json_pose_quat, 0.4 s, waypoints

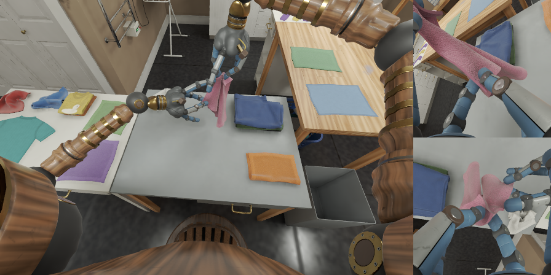R 692 -15 1215, -9 11 -99, 48 88 5, 0, tips 0 -5 178, 116 0 177, 7 14 178, -115 0 177. L 647 66 1095, 40 -85 -34, -90 -43 2, 0, tips 0 4 181, 115 0 177, -1 -15 181, -115 0 177. Base. Head 5 58. Camera 106 8 1672, 52 4 -85, 9 -100 0
{"right": {"position": [0.692, -0.015, 1.215], "rotation": [0.058, -0.244, -0.967, -0.042], "gripper": 0.000, "thumb": [0.000, -0.005, 0.178], "index": [0.116, 0.000, 0.177], "middle": [0.007, 0.014, 0.178], "ring": [-0.115, 0.000, 0.177]}, "left": {"position": [0.647, 0.066, 1.095], "rotation": [0.313, 0.696, -0.431, 0.482], "gripper": 0.000, "thumb": [0.000, 0.004, 0.181], "index": [0.115, 0.000, 0.177], "middle": [-0.001, -0.015, 0.181], "ring": [-0.115, 0.000, 0.177]}, "base": [0.000, 0.000, 0.000], "head": [0.087, 1.013]}

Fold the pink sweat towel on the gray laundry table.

{"right": {"position": [0.702, -0.010, 1.211], "rotation": [-0.003, -0.148, -0.988, -0.037], "thumb": [0.000, 0.025, 0.154], "middle": [0.001, -0.029, 0.142]}, "left": {"position": [0.662, 0.092, 1.105], "rotation": [0.248, 0.684, -0.511, 0.457], "thumb": [0.000, -0.033, 0.154], "index": [0.116, 0.000, 0.177], "middle": [0.000, 0.034, 0.140]}, "head": [0.085, 1.013]}
